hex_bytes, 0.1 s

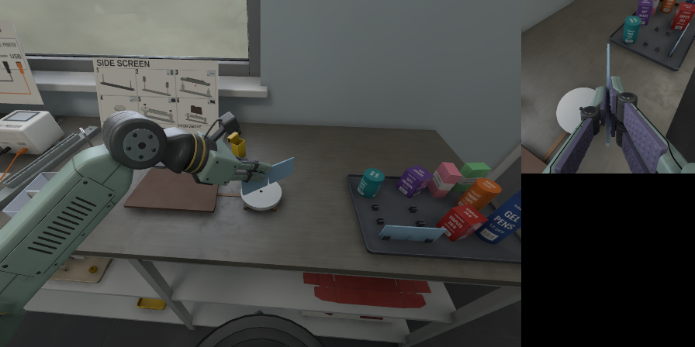R -3 330 352, 68 61 40, 51 0 -86, 2. Base. Head 0 44. Camera 509, 0 69 72, 100 0 0

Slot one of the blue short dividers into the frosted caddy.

7757437398768107B3FFF800800800800800
